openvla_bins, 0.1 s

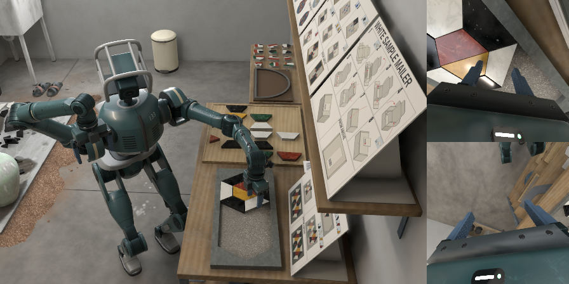R -421 41 1544, 3 79 61, 82 -37 44, 110. L 165 227 1729, 3 79 62, 46 54 -71, 63. Base. Camera 2130, -3 -79 -61

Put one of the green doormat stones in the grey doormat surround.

128 128 128 128 128 128 255 129 119 130 128 122 123 147 128 128 128
